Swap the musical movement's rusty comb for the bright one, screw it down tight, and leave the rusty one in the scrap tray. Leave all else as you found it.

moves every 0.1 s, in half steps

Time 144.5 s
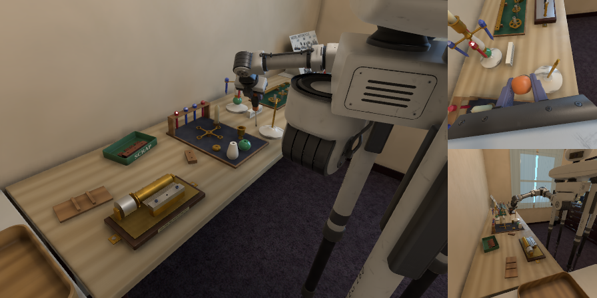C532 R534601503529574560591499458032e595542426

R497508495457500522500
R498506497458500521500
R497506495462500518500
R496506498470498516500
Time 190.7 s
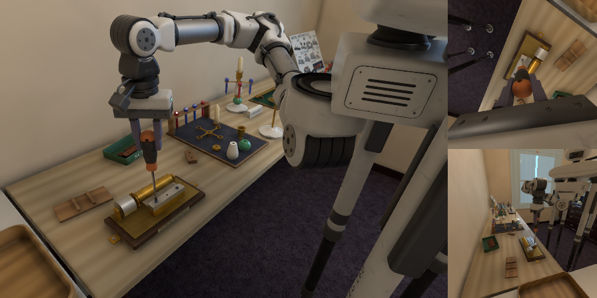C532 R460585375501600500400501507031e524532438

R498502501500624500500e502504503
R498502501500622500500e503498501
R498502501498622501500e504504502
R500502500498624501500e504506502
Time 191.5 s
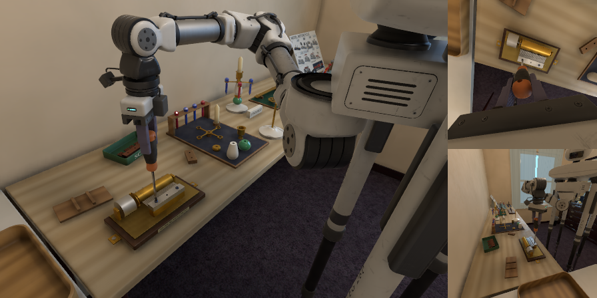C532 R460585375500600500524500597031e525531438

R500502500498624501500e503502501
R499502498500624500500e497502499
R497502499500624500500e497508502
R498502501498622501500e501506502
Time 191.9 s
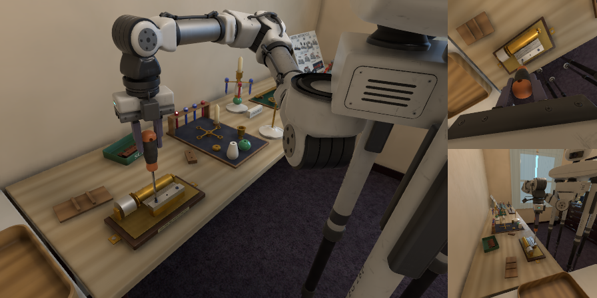C532 R460585375500600500590500543031e525531438

R500502500499622503500e504502502
R500502500501614502500
R497496499501574502500
R498492501500524500500
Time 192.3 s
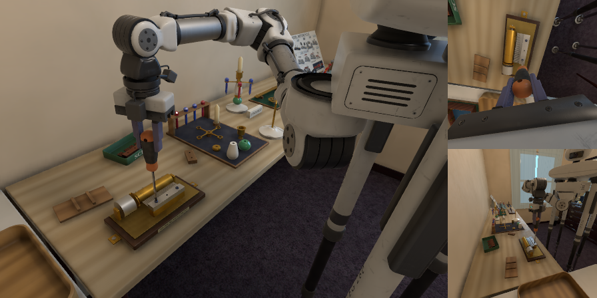C532 R460585375500600500596500471031e526529437

R498490501501458502500
R500494500501406502500
R500498500500382500500e485544513
R500500500500378500500e487538509
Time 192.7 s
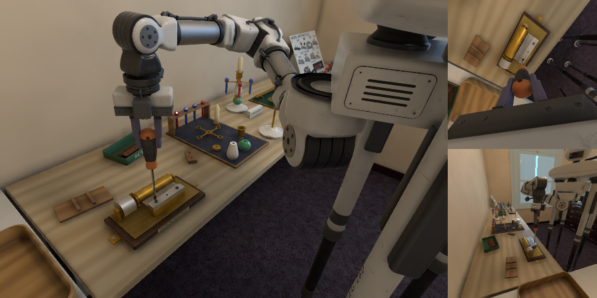C532 R460584375499600500597501522031e524535439

R500500500500378500500
R500500500500378500500e487532506
R499500498502378499500e489514502
R500498500502376499500e500494500
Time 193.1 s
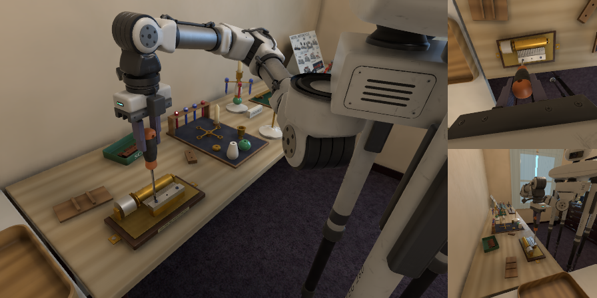C532 R460584375499600499546501589031e521542440

R502498499500376500500e496500498
R500500500500378500500e502494499
R500500500500378500500e499496498
R500500500500378500500e499496498
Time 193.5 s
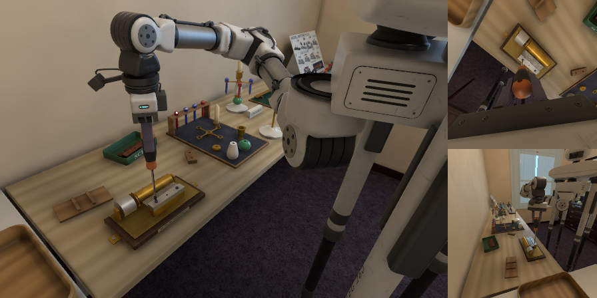C532 R460583375500600499462501592031e521541440

R500500500500376500500e499494498
R500500500500376500500e494502499
R502500499500376500500e497500499
R502500499500378500500e496506501
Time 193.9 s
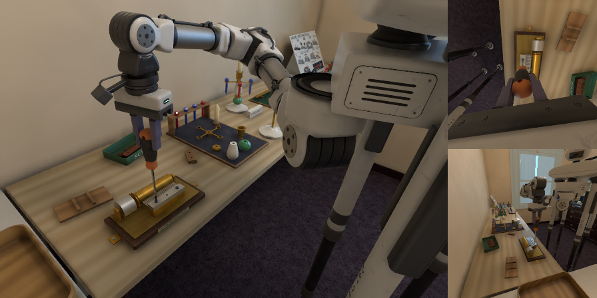C532 R460584375501600500404501530031e521541440

R500498500501378502500e502494499
R500498500501376502500e500500500
R500500500500376500500e502496499
R500500500500378500500e502494499
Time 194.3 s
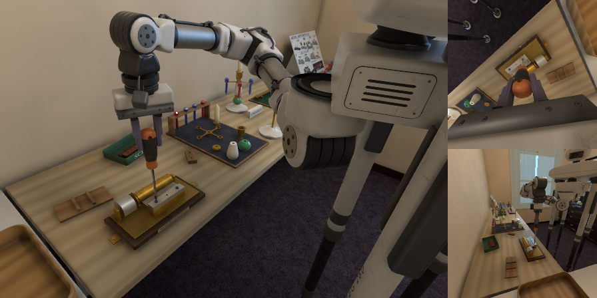C532 R460583375501600501416501446031e520541439

R500500500500378500500e500500500
R500500500500384500500e498506501
R500500500500424500500e500502500
hold
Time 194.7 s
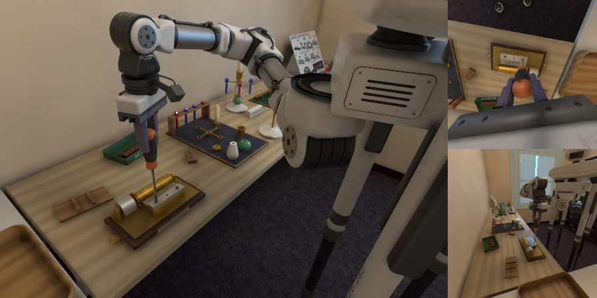C532 R460584375500600501475501403031e520541439

hold
R500500500500500500500
R500502500
R500508500
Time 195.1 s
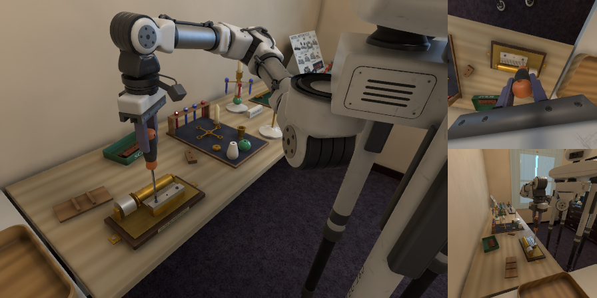C532 R460584375500600501477501403031e521541439

R500512500500508500500
R500510500500548500500
R500504500500592500500e517460493
R500504500500618500500
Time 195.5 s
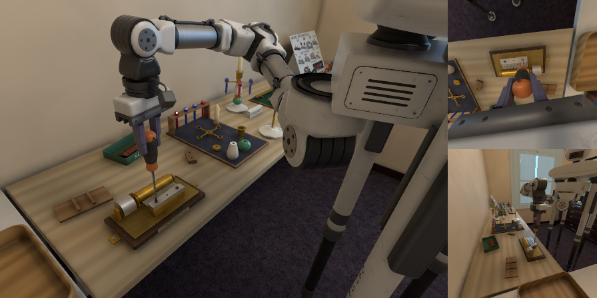C532 R460585375500600501439501420031e522538439

R498504501500624500500
R498504501500624500500e510474493
R498504501500624500500e502496499
R500504500500624500500e502496499
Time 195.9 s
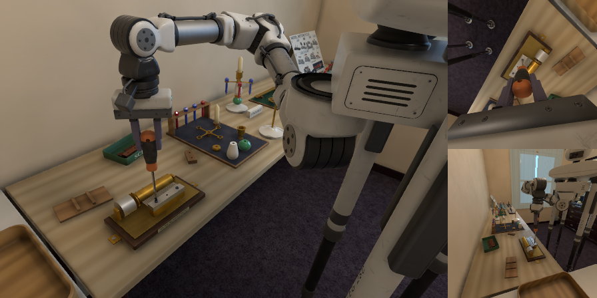C532 R460585375501600500400501495031e524532438

R500502500500626500500e500502500
R500502500500626500500e504496499
R498502501500624500500e501504502
R498502501500624500500e501502502
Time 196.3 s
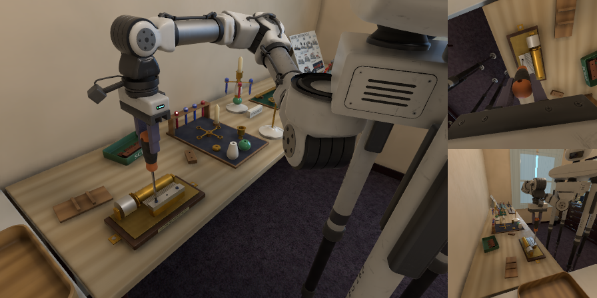C532 R460585375501600500433501574031e525532438

R500502500500624500500e503500501
R500504500500624500500e504504502
R500504500500622500500e508496502
R498504501500622500500e505502504
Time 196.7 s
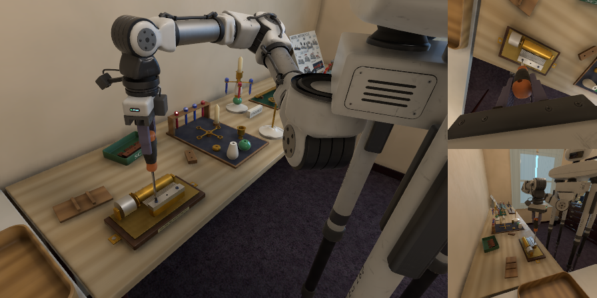C532 R460585375500600499513501599031e525532438

R500504500500624500500e504500502
R500504500500624500500e501504502
R500504500501622502500e501504502
R500504500501622502500e502498499
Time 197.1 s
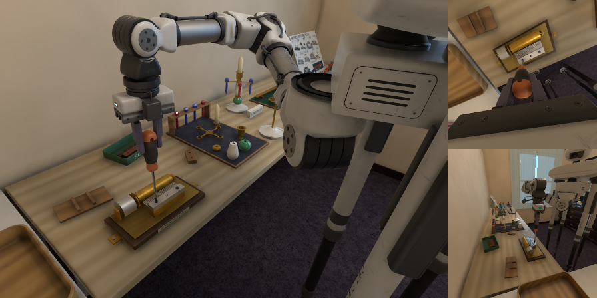C532 R460585375500600500584500554031e525532438

R498504501500624500500e501502502
R498504501498624501500
R500502500501614502500
R500498500501574502500
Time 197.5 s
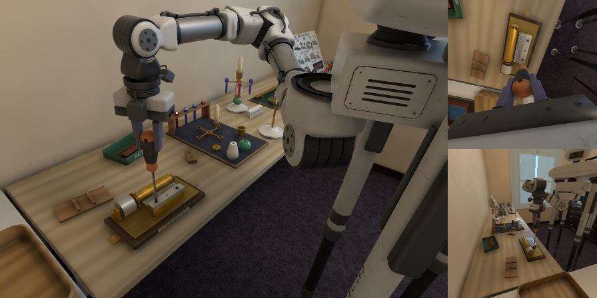C532 R460585375499600500597501475031e527528437

R500492500501522502500
R498490501500458500500
R498492501500408500500
R499498498500382500500e478556517
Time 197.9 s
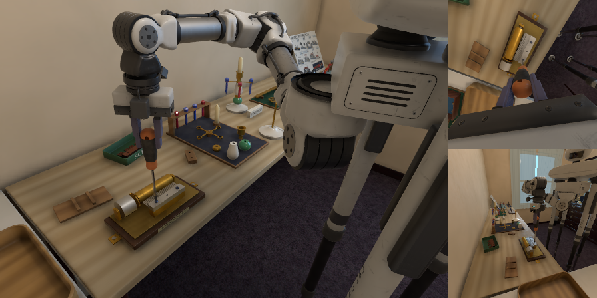C532 R460584375499600500599501512031e526531438

R500500500500378500500e483542511
R500500500500378500500
R500500500500378500500e478546507
R499500498500376500500e489518502
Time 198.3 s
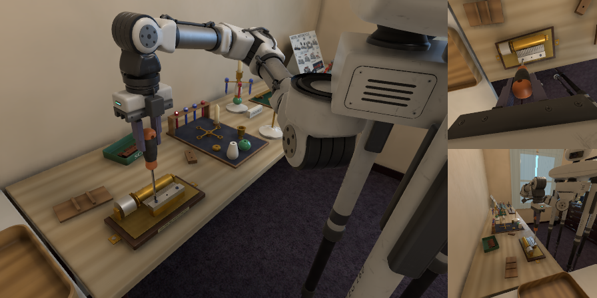C532 R460584375500600499555501583031e522541440

R500500500500376500500e493510500
R500500500501378502500e499498498
R500500500500378500500e497500499
R500500500500378500500e499494498
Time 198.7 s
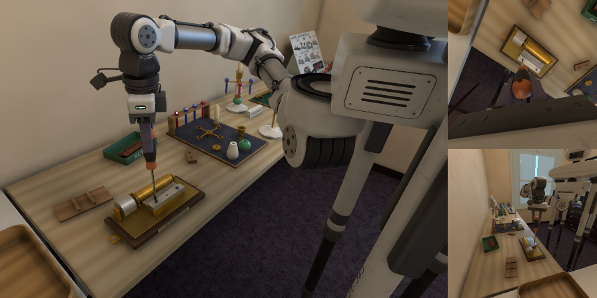C532 R460584375501600499472501596031e521542440

R502500499500376500500e499494498
R502500499501376502500e499496498
R500500500501378502500e501492497
R500500500500378500500e497500499
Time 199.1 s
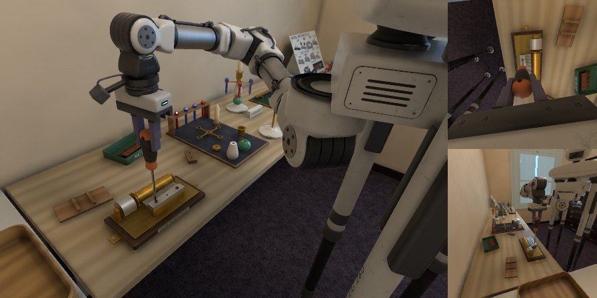C532 R460584375501600500408501540031e521541440

R500498500500378500500e499496498
R500498500500376500500e496506501
R500500500500376500500e500500500
R500500500500376500500e500498500
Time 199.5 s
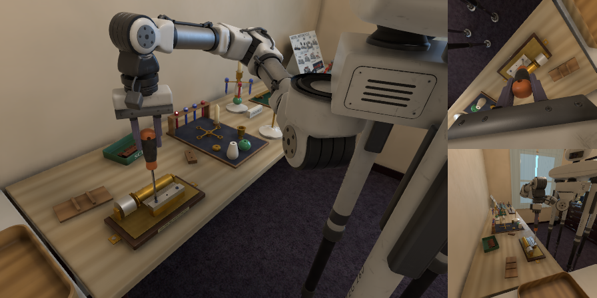C532 R460584375501600500411501455031e520541440

R500500500501378502500e502496499
R502500499501378502500e504494499
R500500500500384500500e504500502
R501498502500424500500
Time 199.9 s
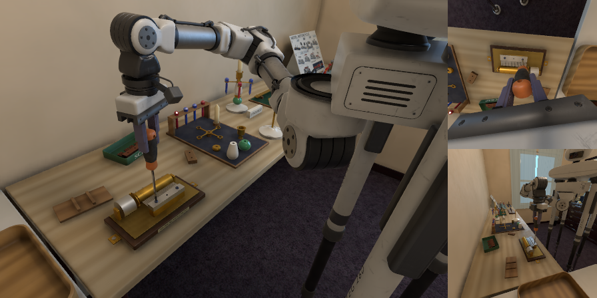C532 R460584375500600501472501404031e521540439

hold
R500500500
R500500500500500500500
hold
R500500500
R500506500
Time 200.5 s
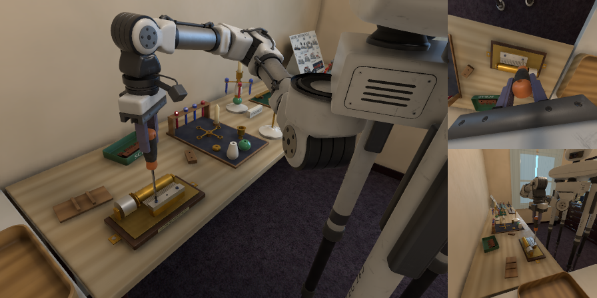C532 R460584375500600501477501403031e521541440

R500512500500508500500
R500510500500546500500e508482497
R500502500500588500500e514460493
R500502500500610500500e518448488
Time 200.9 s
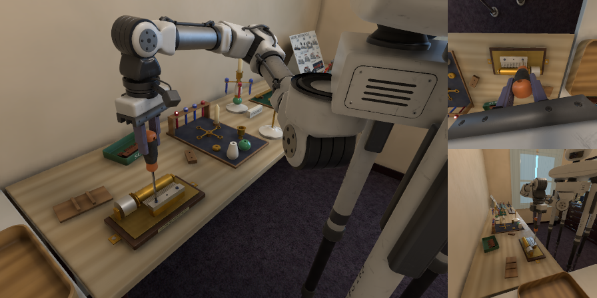C532 R460585375500600501449501414031e522538439

R499502498499616498500
R499502498499616498500e507476493
R500502500500616500500
R500502500500616500500e503498501
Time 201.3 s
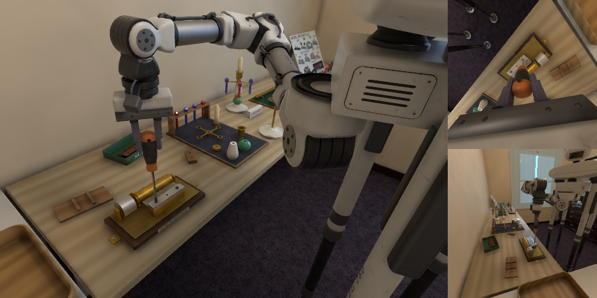C532 R460585375501600501402501479031e524531437

R500504500500616500500e501502502
R498504501500616500500e498510504
R498504501498616501500e506500501
R500504500500616500500e504502502
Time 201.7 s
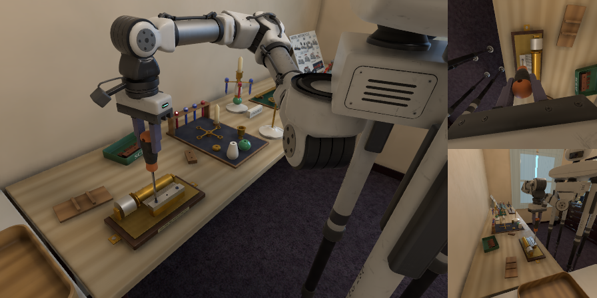C532 R460585375501600500418501557031e525531437

R500504500500616500500e499508503
R500504500500616500500e502506503
R498504501498616501500e501512504
R500504500498616501500
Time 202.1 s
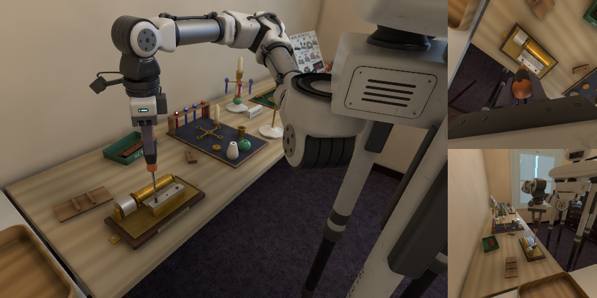C532 R460585375500600499487501599031e525532438

R500504500500616500500e500502500
R500504500500616500500e503500501
R498504501500616500500e499508503
R498504501498618501500e499508503
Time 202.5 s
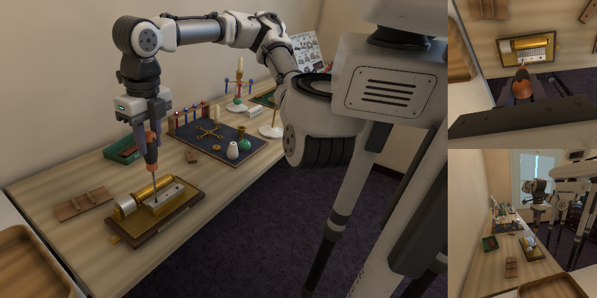C532 R460585375500600499562501578031e525532438

R500504500500620500500e501502502
R500504500500620500500e502498499
R500504500500612500500e504496499
R500504500500574500500
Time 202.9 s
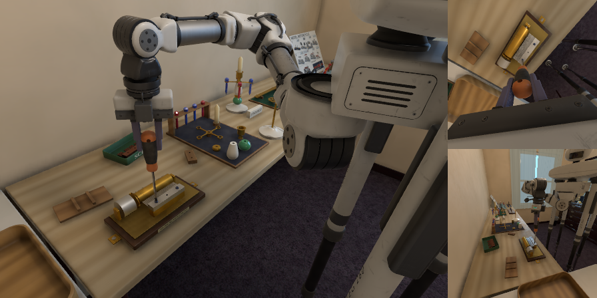C532 R460585375499600500599501510031e525532438

R498504501500534500500
hold
hold
R500482500
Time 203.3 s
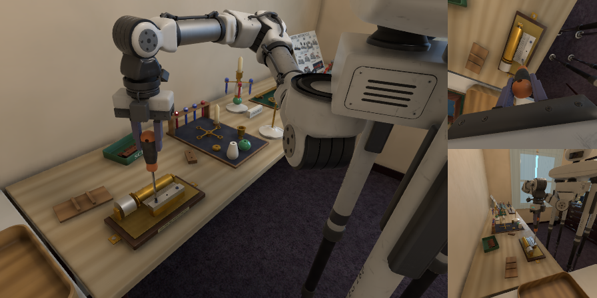C532 R460585375500600500600500498031e526531437

R502458503501508502500
R506424520499516503500
R515392540502524506500
R526422567503532505500
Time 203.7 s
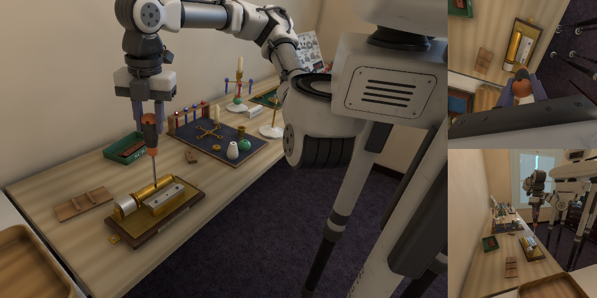C532 R462573379497600500599503488032e531527437

R527454588503536505500
R532476601502538506500
R536490608502536506500e594514504
R536500608502536506500e591516499
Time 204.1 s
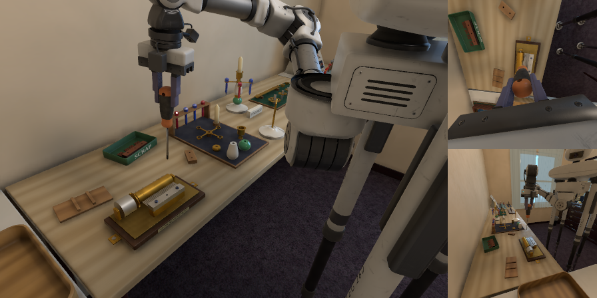C532 R468566399494600503593507463032e550528438

R535502609503536505500e582518496
R535502609502536506500e575520493
R535500609502536506500e569520492
R535500609500536507500e561518490
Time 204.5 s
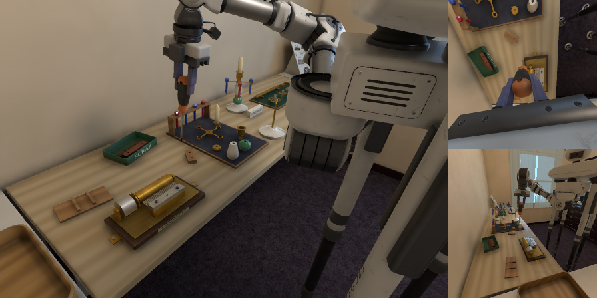C532 R475567421490599506580511440032e566532437

R534502608500534507500e554520490
R534502608500534507500e548516489
R535500609501536509500e541516489
R535500609501536509500e535516491
